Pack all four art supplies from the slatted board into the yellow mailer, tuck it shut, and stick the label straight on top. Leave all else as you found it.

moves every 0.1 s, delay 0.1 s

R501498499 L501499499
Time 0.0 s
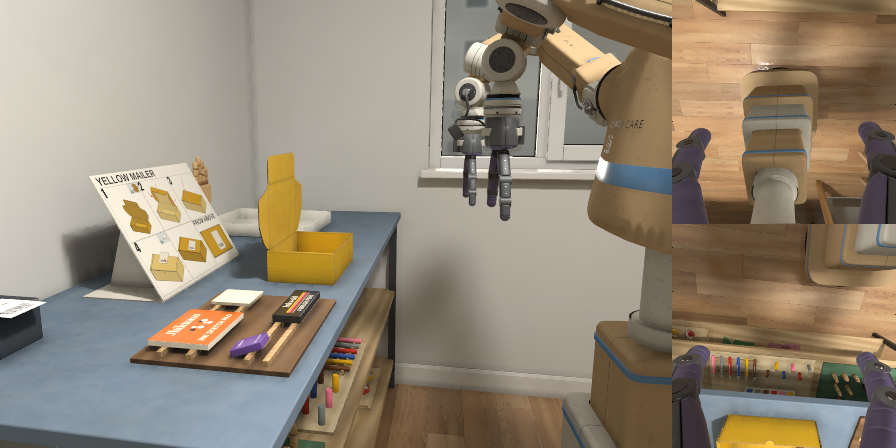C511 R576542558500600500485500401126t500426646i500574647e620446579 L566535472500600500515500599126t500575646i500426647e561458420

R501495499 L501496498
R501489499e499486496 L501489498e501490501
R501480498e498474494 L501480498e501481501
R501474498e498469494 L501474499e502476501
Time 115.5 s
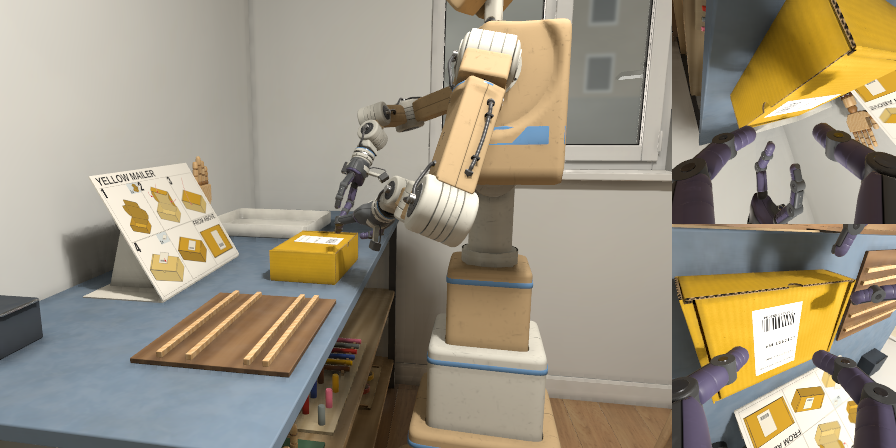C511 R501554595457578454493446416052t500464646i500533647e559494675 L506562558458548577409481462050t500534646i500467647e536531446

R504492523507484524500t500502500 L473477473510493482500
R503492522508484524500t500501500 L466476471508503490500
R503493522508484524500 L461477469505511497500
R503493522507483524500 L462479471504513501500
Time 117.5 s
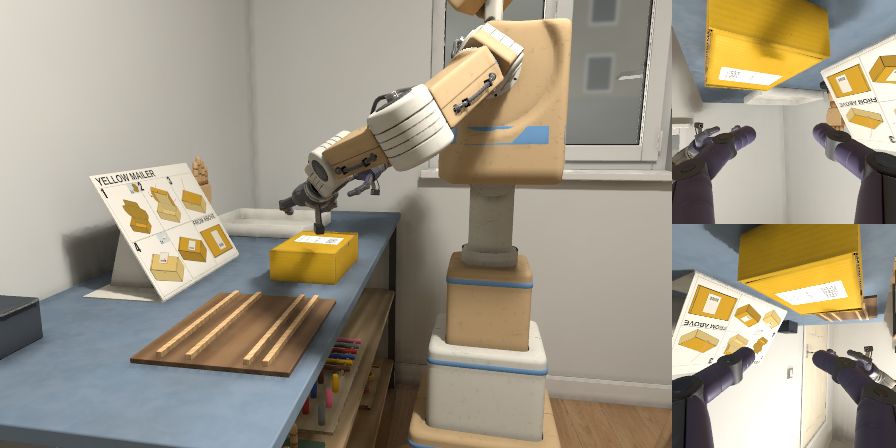C511 R503547619436542436570500429050t500466646i500533647e594494688 L481547539477542588403500475050t500534646i500467647e522502429

hold
hold
hold
hold
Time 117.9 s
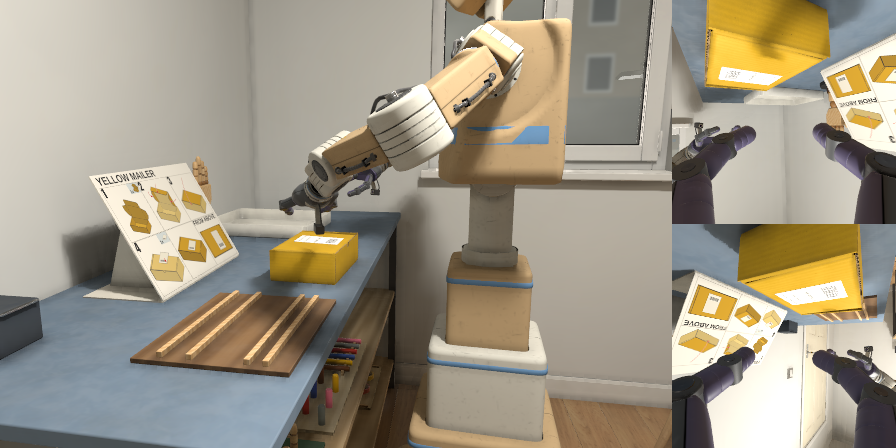C511 R503547619436542436570500429050t500466646i500533647e594494688 L481547539477542588403500475050t500534646i500467647e522502429

done
